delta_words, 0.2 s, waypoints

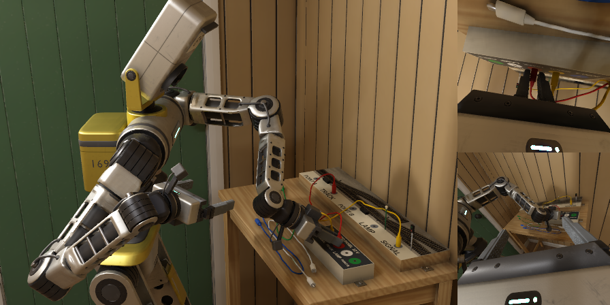R -62 593 1317, 61 18 77, 76 14 -64, 110. L 251 811 1506, 83 55 8, -10 0 100, 16. Base. Camera 872, -1 35 94, 100 3 0

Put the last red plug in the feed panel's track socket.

R right 0 L right 0 tipaway 0 open 7 B500500500
